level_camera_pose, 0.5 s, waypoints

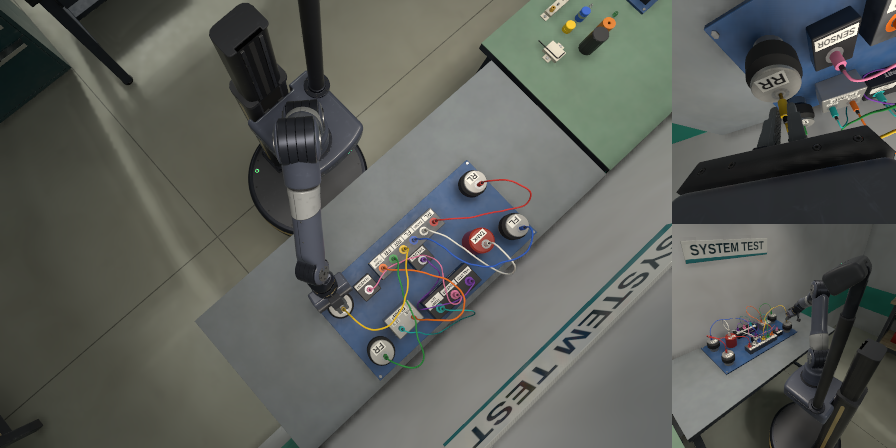R 19 1238 -71, 35 82 -46, 81 -1 59, 12. Base. Camera 1370, 0 99 14, 100 0 0
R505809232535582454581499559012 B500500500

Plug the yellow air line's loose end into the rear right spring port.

R505811232535582454581499559000
